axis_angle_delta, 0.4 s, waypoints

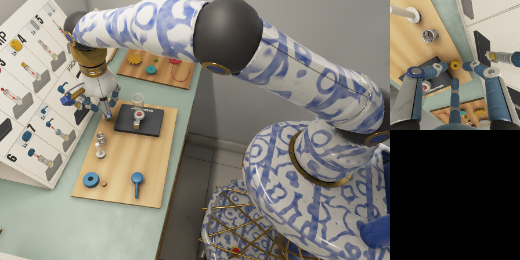R 637 43 58, 0 0 -100, 72 -70 0, 35, tips 0 -26 146, 22 13 147, -22 13 147. Base. Camera 310 412 653, 10 -56 -82, -93 -33 12

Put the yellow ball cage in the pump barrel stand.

position: 0.0 -0.2 -2.1; rotation: 0.21 -0.97 0.08 0.2; gripper: 3.5; thumb: 0.0 0.1 0.0; index: -0.1 0.0 0.0; middle: 0.1 0.0 0.0
